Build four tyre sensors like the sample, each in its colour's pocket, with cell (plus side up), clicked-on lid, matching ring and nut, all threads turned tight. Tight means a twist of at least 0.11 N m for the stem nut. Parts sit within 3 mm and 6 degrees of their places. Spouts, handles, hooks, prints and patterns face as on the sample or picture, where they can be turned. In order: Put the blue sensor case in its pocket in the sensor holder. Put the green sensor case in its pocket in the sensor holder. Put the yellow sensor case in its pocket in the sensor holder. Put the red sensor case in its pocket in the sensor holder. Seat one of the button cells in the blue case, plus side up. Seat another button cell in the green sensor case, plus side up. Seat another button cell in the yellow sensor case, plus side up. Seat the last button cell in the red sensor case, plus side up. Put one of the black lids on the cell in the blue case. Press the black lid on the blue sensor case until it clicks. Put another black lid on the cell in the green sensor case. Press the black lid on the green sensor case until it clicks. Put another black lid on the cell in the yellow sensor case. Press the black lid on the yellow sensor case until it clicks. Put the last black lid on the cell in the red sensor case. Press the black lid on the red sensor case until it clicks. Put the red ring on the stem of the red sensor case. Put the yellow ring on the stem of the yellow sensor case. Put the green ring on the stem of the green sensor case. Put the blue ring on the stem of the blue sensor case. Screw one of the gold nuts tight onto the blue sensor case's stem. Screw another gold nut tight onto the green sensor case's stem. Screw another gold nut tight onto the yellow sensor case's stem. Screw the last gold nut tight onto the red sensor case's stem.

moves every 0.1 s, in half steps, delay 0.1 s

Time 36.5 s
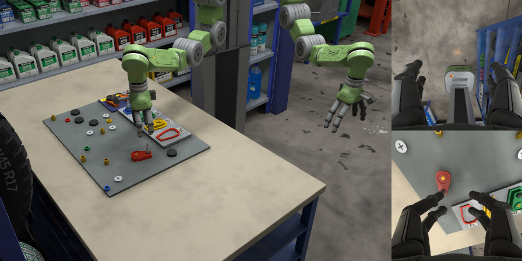C534 R454680523500600502471499596047t518468647i518531646m482532647r482468647e493636588 L636687544500600500414500448126t518574647i518426647m482426647r482574647e615644616

R490528457496514501500
R496516479
hold
hold
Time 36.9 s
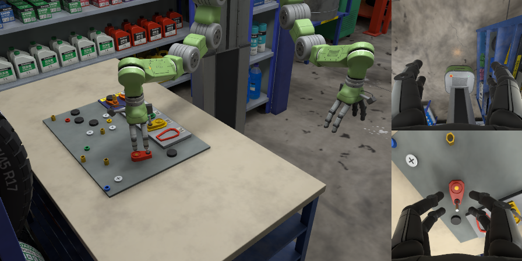C534 R452685514500600500479500598047t518468647i518531646m482532647r482468647e489638580 L636687544500600500414500448126t518574647i518426647m482426647r482574647e615644616

hold
R500498502
R500502502
R500508502
